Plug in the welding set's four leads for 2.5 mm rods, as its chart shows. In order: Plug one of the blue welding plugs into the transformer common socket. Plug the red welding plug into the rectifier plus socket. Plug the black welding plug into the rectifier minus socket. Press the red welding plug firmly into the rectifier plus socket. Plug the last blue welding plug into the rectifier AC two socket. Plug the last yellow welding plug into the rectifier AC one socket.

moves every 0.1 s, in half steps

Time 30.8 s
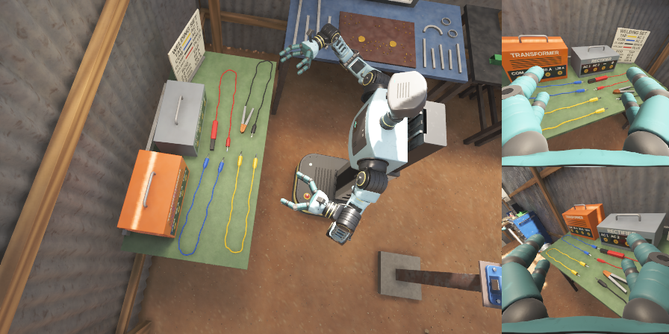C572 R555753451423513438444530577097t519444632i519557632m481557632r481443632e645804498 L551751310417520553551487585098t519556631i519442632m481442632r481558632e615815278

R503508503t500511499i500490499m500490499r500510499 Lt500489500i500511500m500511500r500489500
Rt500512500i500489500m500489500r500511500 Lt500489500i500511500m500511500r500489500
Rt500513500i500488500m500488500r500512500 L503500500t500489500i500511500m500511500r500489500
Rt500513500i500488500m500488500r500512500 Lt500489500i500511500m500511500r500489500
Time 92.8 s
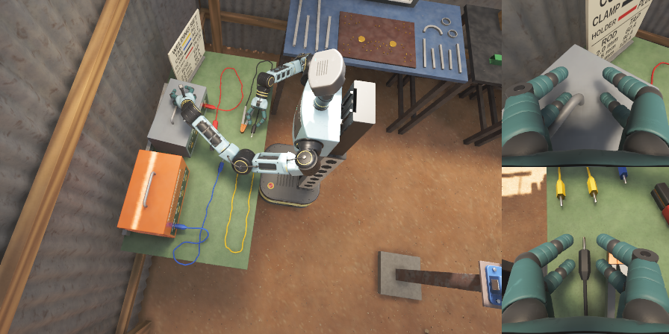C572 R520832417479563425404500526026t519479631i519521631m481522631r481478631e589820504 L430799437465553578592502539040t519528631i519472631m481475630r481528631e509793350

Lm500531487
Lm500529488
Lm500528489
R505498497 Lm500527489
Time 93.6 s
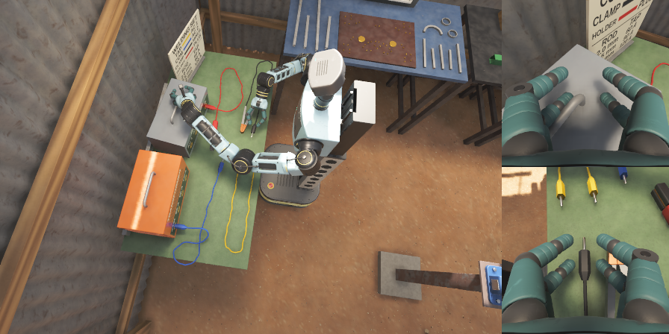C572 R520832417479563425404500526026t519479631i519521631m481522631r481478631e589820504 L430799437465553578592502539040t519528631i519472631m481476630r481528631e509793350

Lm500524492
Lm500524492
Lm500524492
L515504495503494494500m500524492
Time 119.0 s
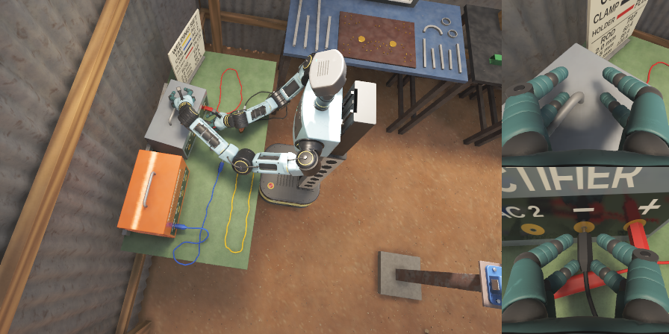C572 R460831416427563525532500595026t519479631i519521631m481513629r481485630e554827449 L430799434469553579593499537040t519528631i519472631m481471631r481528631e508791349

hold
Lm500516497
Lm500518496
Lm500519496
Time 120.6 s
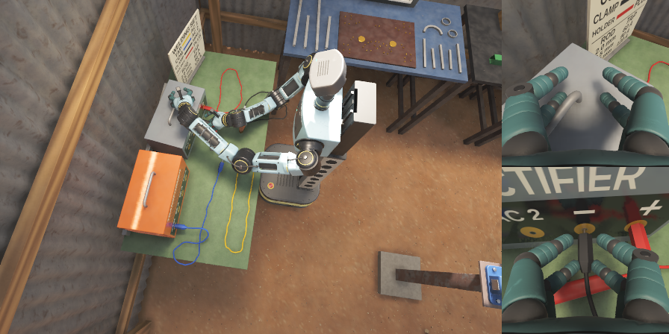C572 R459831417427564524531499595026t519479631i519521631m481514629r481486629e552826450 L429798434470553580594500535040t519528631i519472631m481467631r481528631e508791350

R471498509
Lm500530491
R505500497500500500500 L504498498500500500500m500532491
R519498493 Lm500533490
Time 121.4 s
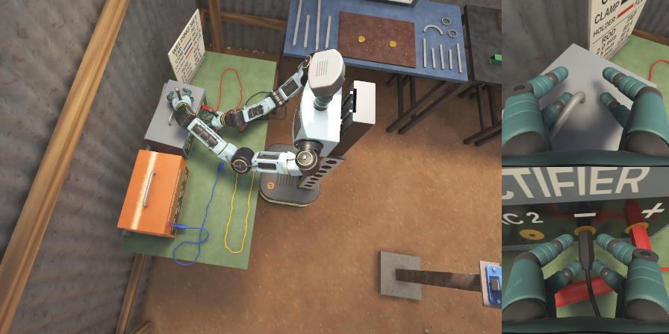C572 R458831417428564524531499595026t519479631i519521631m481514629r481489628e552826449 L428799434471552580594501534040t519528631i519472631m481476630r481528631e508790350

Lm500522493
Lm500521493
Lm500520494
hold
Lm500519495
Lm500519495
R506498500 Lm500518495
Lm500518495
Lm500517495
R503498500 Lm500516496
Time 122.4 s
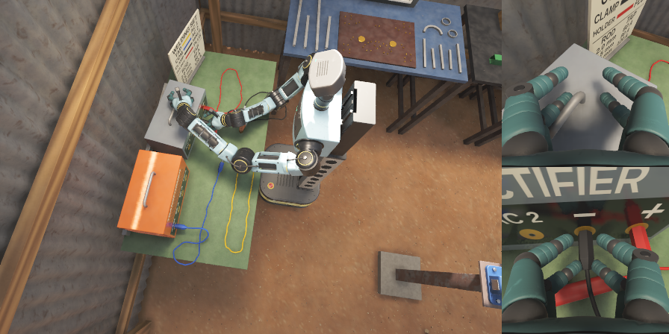C572 R458831417427564524531499595026t519479631i519521631m481514629r481489628e552826449 L428799434471552580594500534040t519528631i519472631m481475631r481528631e508790350

R496498502
R488498505500498500500 L511498502m500515496
R481498507500496503500 L513500501
R475498510500496503500 L514500502m500516496
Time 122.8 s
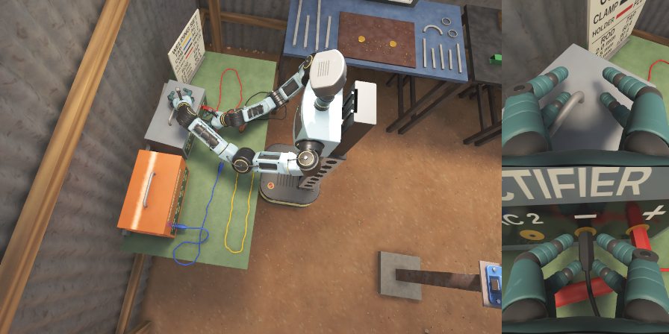C572 R457831417428565524530499595026t519479631i519521631m481514629r481489628e551826449 L429798434471552580594501534040t519528631i519472631m481472632r481528631e508790350

R474498511 L514502499
R474498511500498503500 Lm500520495
L511504499m500523494
R481498507 Lm500526493
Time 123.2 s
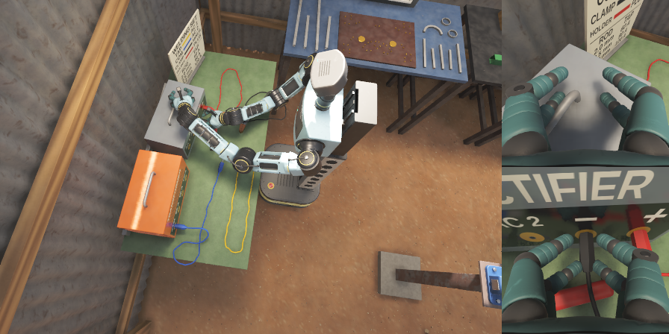C572 R456831418428566522529499596026t519479631i519521631m481515629r481490627e550825449 L429798434471552581594501533040t519528631i519472631m481464632r481528631e508790351

R492498503 L507502498m500528493
R500498500 L504500498m500531492
R511498497 L503498500m500532491
R515496495 L504496501m500531491
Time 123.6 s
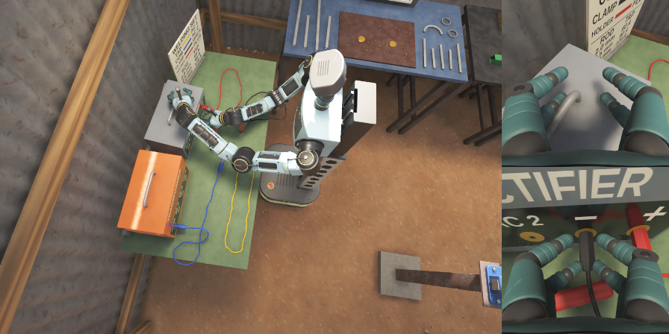C572 R456831418427565522529499596026t519479631i519521631m481515629r481490628e551826450 L428799434472552580594501533040t519528631i519472631m481469631r481528631e507789351

R515496495
Lm500525492
Lm500523493
Lm500522493
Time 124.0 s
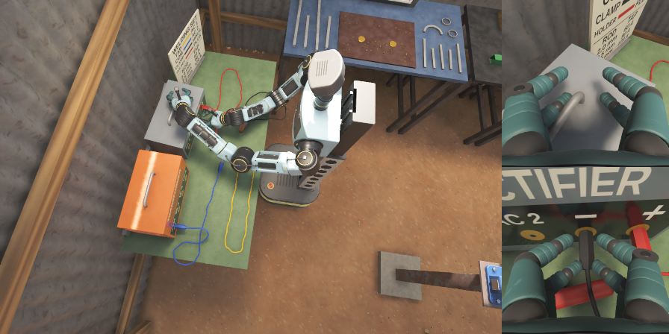C572 R457831417427564523529499596026t519479631i519521631m481514629r481489628e552826450 L427799434471553580594500534040t519528631i519472631m481475630r481528631e507789351

Lm500521494
Lm500520494
Rm500480491r500516492
Rm500492497r500507497 Lm500519495
Rt500499500i500501500m500501500r500499500 Lm500518495
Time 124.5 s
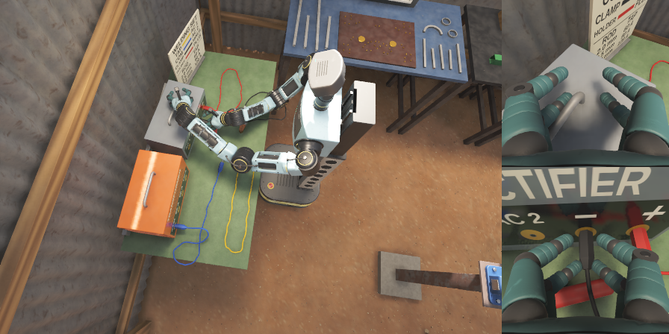C572 R457831417427564523529499596026t519479631i519521631m481514630r481489628e552826450 L427799434471552580594500534040t519528631i519472631m481475630r481528631e508790351

Rt500499500i500501500m500501500
R508496500t500499500i500501500 Lm500518495
R511482499t500501500i500499500e492496503 L509496502m500517496
R517466499t500501500i500499500e489492501 L504494504
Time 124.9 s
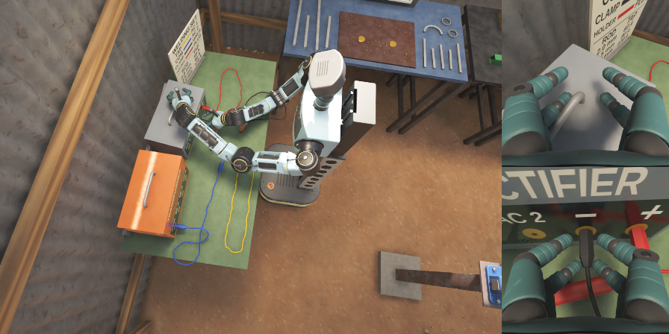C572 R458830417427564523529499596027t519478631i519521631m481516630r481488628e552826450 L427798434471552580594500534040t519528631i519472631m481475631r481528631e508789351

R523450507e490494502 L502492504m500516496
R528442517m500502500r500495501e493496505 L497492506
R536444532m500504501r500493502 L497494506m500512497
R538452542i500501500m500505501r500493502 L496494504m500509497
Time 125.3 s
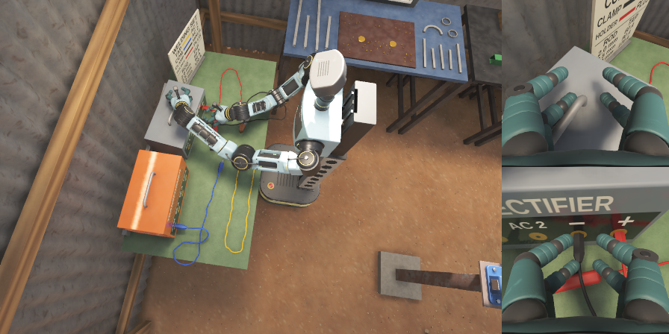C572 R463820420426564522528500596026t519479631i519521631m481518630r481483630e551826451 L426798435471552580594500534040t519528631i519472631m481482630r481528631e507787353

R532468537r500495502 Lm500505498
Rr500496501 Lm500502499
Lm500499500
Lm500497500
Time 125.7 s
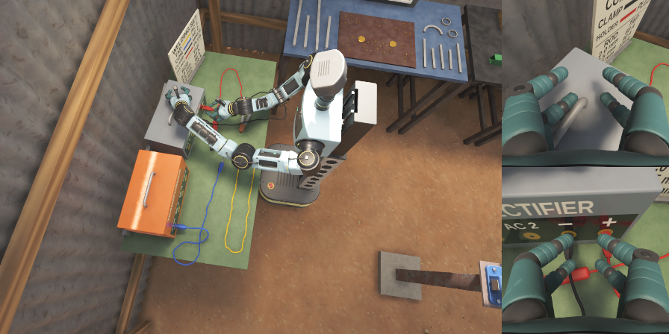C572 R466817424426564522529500596027t519479631i519522631m481521631r481479631e552827453 L426797435470552580594500535040t519528631i519472631m481482629r481528631e507786354

Lm500496501
R501498501 Lm500493501
Lm500492501
Lm500493501
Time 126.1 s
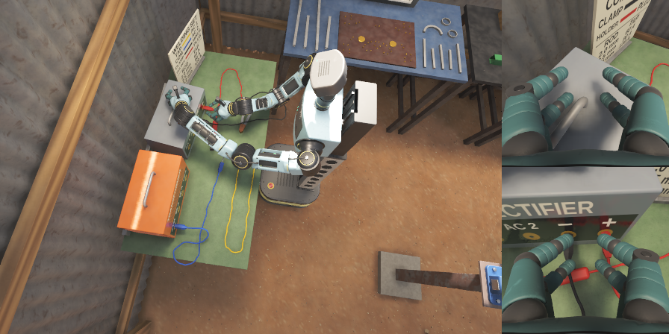C572 R466817424427564522529499596027t519479631i519522631m481521631r481479631e552827453 L426797435470553580594500535040t519528631i519472631m481475630r481528631e507786354

R499500501
hold
hold
hold
R500502518502498504500 L503500503
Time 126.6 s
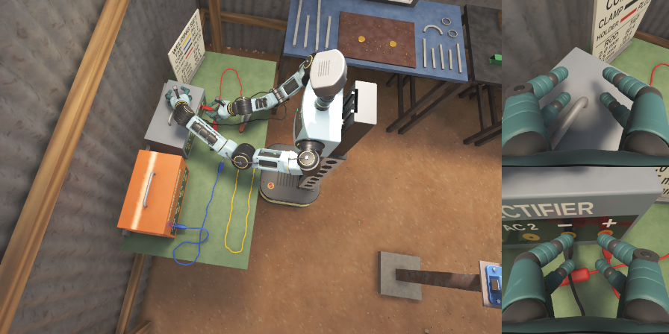C572 R465817424427564522529499596027t519479631i519522631m481521631r481479631e552827453 L426797435470553580594500535040t519528631i519472631m481472631r481528631e507786354

R496510537502496507500 L504502504
R489532560503492511500 L505502507
R483550570504492514500e542520573 L506502508
R485556556503494511500e539516562 L505502507
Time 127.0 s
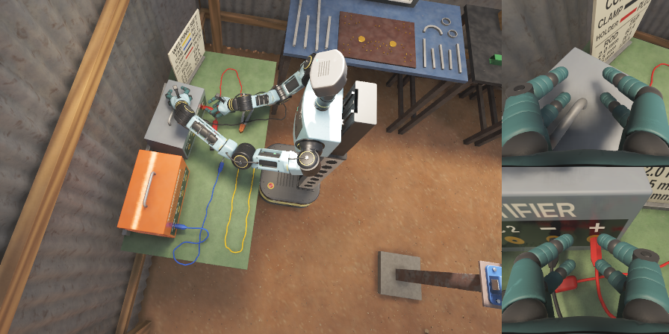C572 R463822433422559521525499597027t519479631i519522631m481521631r481479631e557830462 L426798436470553580594500535040t519528631i519472631m481472631r481528631e507786354

R490548532502496507500 L505502507
R496538510
R499526501
R501516499
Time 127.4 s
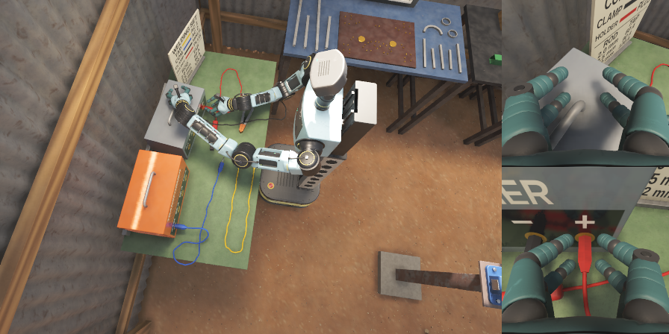C572 R462830437420557520523499597027t519479631i519522631m481521631r481479631e562831467 L426798437470553580594500535040t519528631i519472631m481472631r481528631e507786355

R503506500
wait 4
R501498499
hold
R503498497
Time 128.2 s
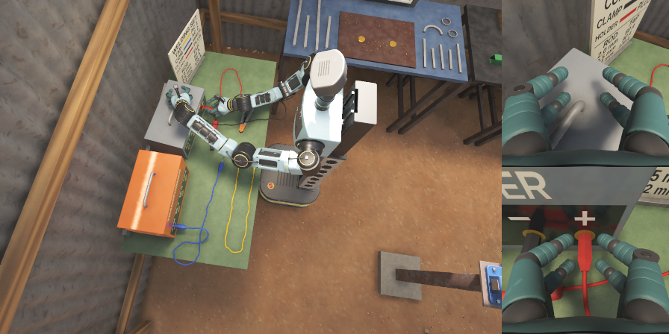C572 R462831437420557520523499597027t519479631i519522631m481521631r481479631e562831467 L426798437470553580594500535040t519528631i519472631m481472631r481528631e507786355

hold
hold
hold
Rm500492500r500507500
Rm500477491r500523492
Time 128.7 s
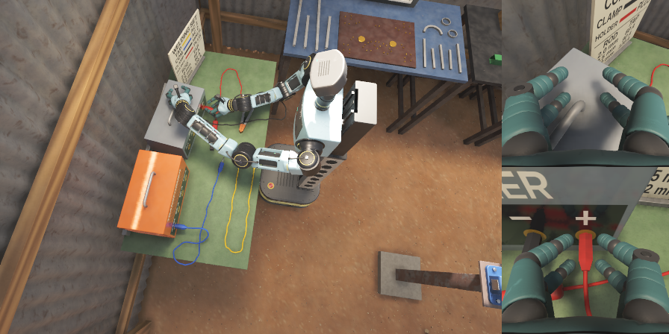C572 R462831437420557520523499597027t519479631i519522631m481520631r481480631e562832466 L426798437470553580594500535040t519528631i519472631m481472631r481528631e507786355

Rm500476490r500524490
Rm500477488r500523488
Rm500477488r500523488
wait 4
R496498502 L511502497
R490500502 L519504493
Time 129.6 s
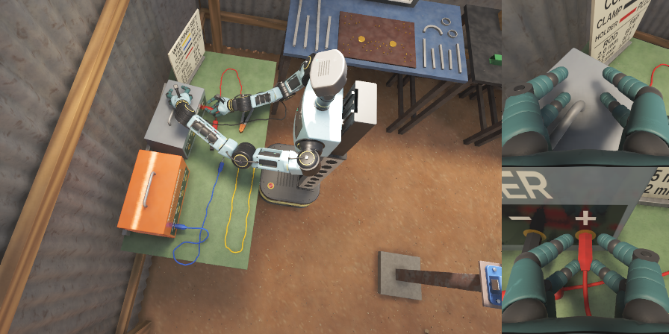C572 R462831437420557520523499597027t519479631i519522631m481513629r481487629e562831466 L427798437470553580594500535040t519528631i519472631m481472631r481528631e507787354

R483500504 L522506493
R476500506 L518506495
R474502509 L513506498
R471502509 Lm500507499
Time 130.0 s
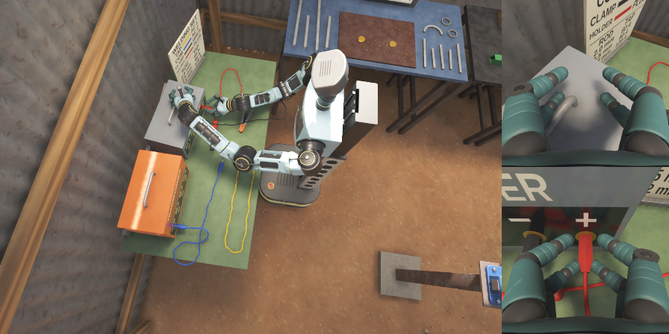C572 R461831437421558519523499597027t519479631i519522631m481513629r481487629e561831466 L430799436470552580594501534040t519528631i519472631m481463632r481528631e508790352

Lm500512499
Lm500516499
R488500505 L500504497m500519498
R499498501 L496502499m500522498
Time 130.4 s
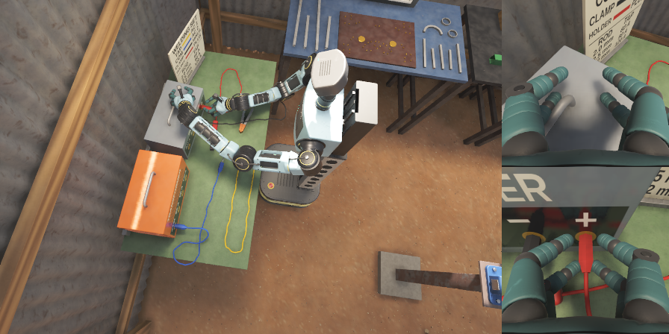C572 R460831437421558519523499597027t519479631i519522631m481514629r481488628e560831466 L429799436471552580594501533040t519528631i519472631m481460632r481528631e508789352

R508498497 L489500501m500524497
R515498495 L487496502m500523496
R515498495 Lm500519496
Re500500506
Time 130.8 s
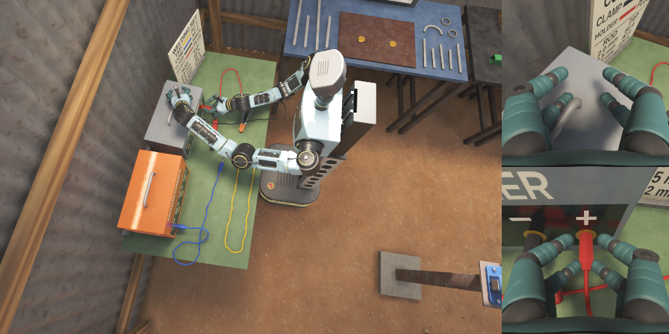C572 R460831437420557520523499597027t519479631i519522631m481514629r481488629e562831466 L426799436471553580594500534040t519528631i519472631m481478630r481528631e507787354

hold
Lm500506499
Lm500505499
Rm500482492r500517492 L506492500t500495500i500505500m500503500r500495500
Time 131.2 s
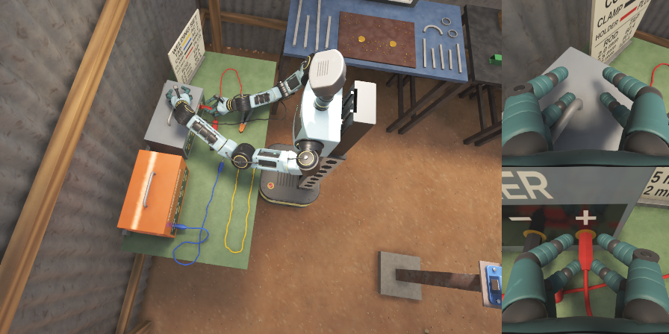C572 R461831437420556520523499597027t519479631i519522631m481513629r481488629e562831467 L426799436470553580594500535040t519528631i519472631m481479630r481528631e507787354

Rm500494498r500506498 L503470503m500499501
Rt500499500i500501500m500501500r500499500 L503446500500502500500t500495500i500505500m500498501r500495500
R507500498t500499500i500499500m500501500 L517434481500510500500t500496499i500506499m500505499r500494499
R507496498t500499500 L536444457501520501500t500486495i500522492m500522492r500479492
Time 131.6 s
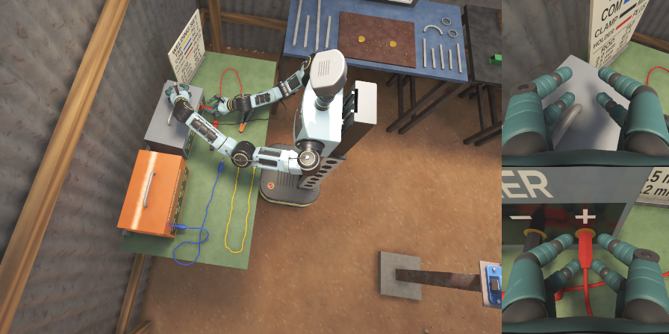C572 R462830437420557520523499597028t519478631i519522631m481514630r481486630e562831467 L427791436472553580594500533028t519522631i519478631m481479631r481522631e506783355

R511484497t500501500i500499500 L551474428501526501500t500499500i500501500m500501500r500499500
R518468498500498500500t500501500 L560504409503530500500m500494502
R540458506500490500500m500503500r500497500 L567524399503530500500
R558454520500480500500m500505501r500494501 L568534397500528500500t500503501
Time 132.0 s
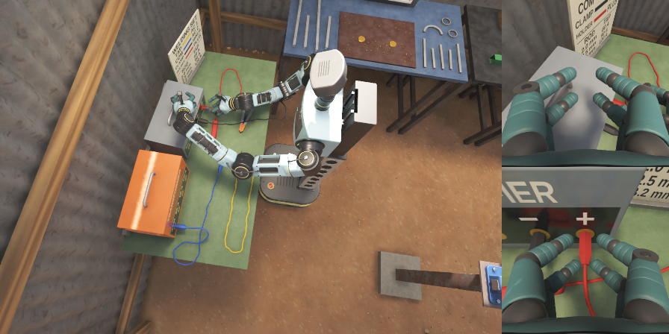C572 R465826437420557518521499598026t519479631i519521631m481515630r481486629e563832467 L437790421485551585598500517023t519520631i519481630m481481630r481519630e508791342

R561454534500476503500m500505501r500494501e537502560 L568538397500526500500e528548418
R553456542500476503500m500504501r500495501 L567540399499526499500
R533464541501480499500 L565544397499526499500
R516472533501486496500m500502500r500498501 L562546398496526499500
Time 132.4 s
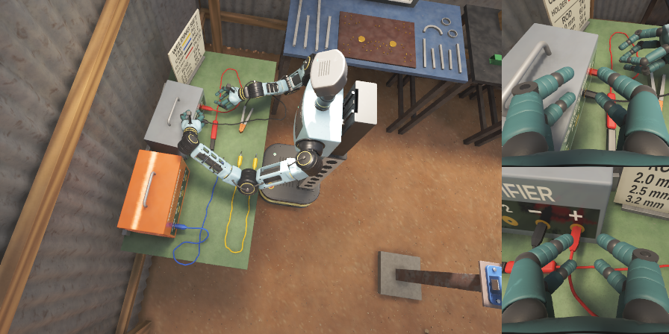C572 R474818443417556506507500600026t519479631i519521631m481520631r481480630e569832477 L449796403497552586600501503026t519521631i519479631m481479631r481521631e513800327

R505484521 L562548398496524499500
Rm500501500 L562550398496522499500
L563552400494520500500
R503498500500500500500 L561554402492518500500
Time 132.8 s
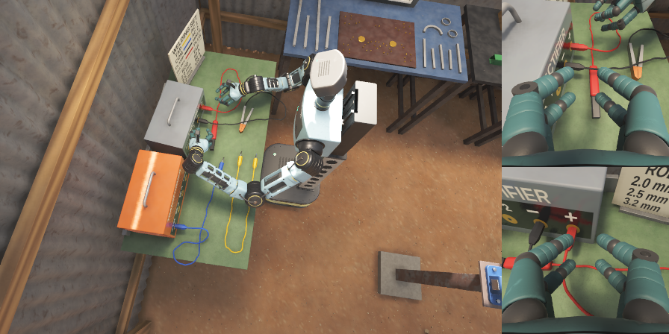C572 R475816445418557504504499600026t519479631i519521631m481521631r481479631e569831479 L459805385508554584599501490026t519521631i519479631m481479631r481521631e522805315

L560556403492518500500
L559560405490516499500
L556566408489514501500
L552572412487512502500
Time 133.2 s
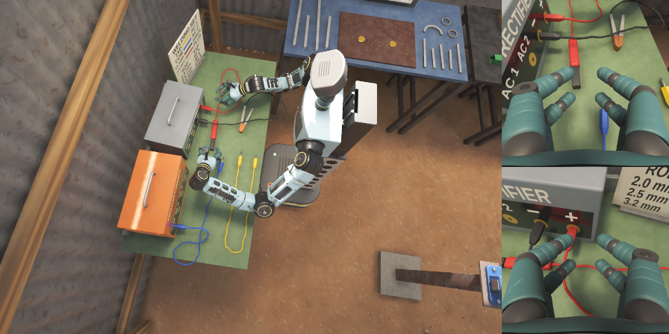C572 R475816445418558504504499600026t519479631i519521631m481521631r481479631e569831479 L470816367515558580598501481026t519521631i519479631m481479631r481521631e531808304

L543572425487510502500
L531566442490508502500
L519554464492506500500
L510542480
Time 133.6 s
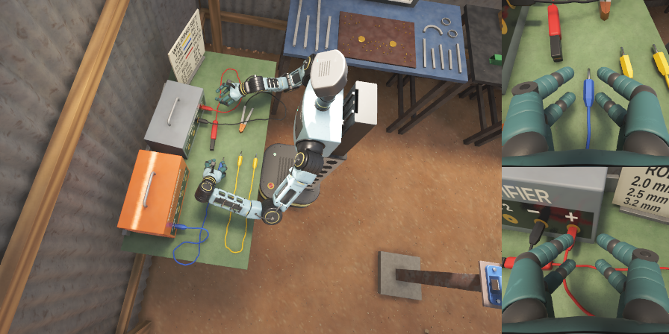C572 R475816445418558504504499600026t519479631i519521631m481521631r481479631e569831479 L475828356518563575597501476026t519521631i519479631m481479631r481521631e539809298

L502524491
L503510497497500500500
L501502501
hold
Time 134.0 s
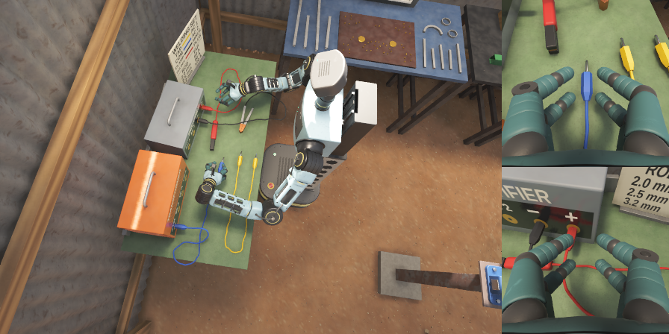C572 R475816445418558504504499600026t519479631i519521631m481521631r481479631e569831479 L476832354519564574597500475026t519521631i519479631m481479631r481521631e539809298

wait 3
R501500501
R502500504 L503498503
hold
hold
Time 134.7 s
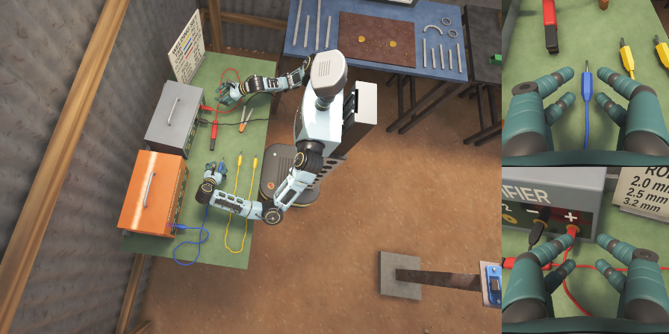C572 R475816445418558504504499600026t519479631i519521631m481521631r481479631e569831480 L476832355519565574597500475026t519521631i519479631m481479631r481521631e539809298

R501500501
L501498501
hold
L503502505
L505510510
L508524512
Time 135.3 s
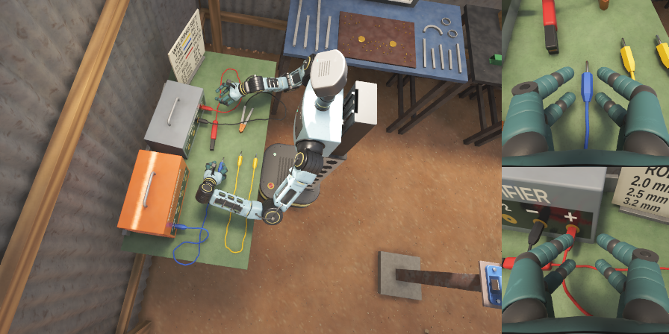C572 R474817445418558504504499600026t519479631i519521631m481521631r481479631e569831480 L476832355519565574597500475026t519521631i519479631m481479631r481521631e539809298

L508542512
L506548508
L503542505
L503528503
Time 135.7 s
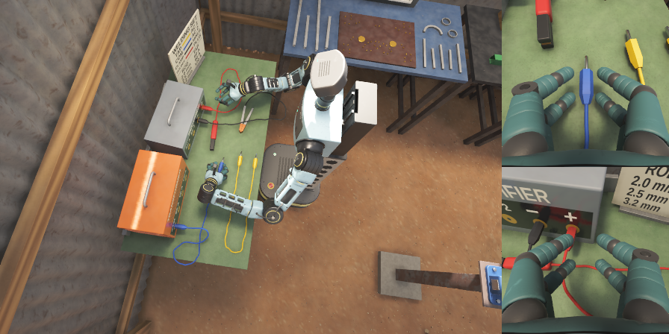C572 R474817445418558504504499600026t519479631i519521631m481521631r481479631e569831480 L476840357519564574597500475026t519521631i519479631m481479631r481521631e541812300

L503518503
L501512501
hold
hold
